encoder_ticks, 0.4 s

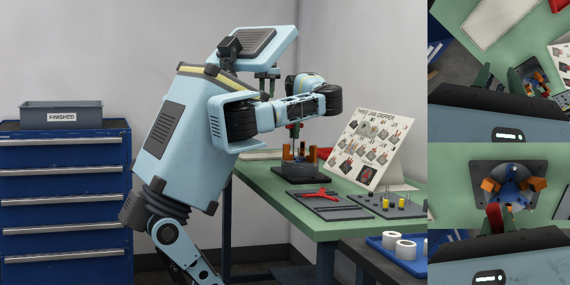R joints 126 1 -84 87 -81 97 -98, 439 75 165, 0 0 -100, 8 -100 0, 17. L joints 149 59 -91 97 110 -114 -109, 455 359 306, 0 0 -100, 49 -87 0, 38. Torso joints 406. Base. Camera -628 -1768 487, 36 92 -17, 93 -36 1
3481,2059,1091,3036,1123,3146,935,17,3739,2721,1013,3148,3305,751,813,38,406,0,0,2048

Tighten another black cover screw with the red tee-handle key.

3508,2059,1059,3039,1152,3117,1560,8,3740,2720,1014,3147,3306,749,813,38,405,0,0,2048
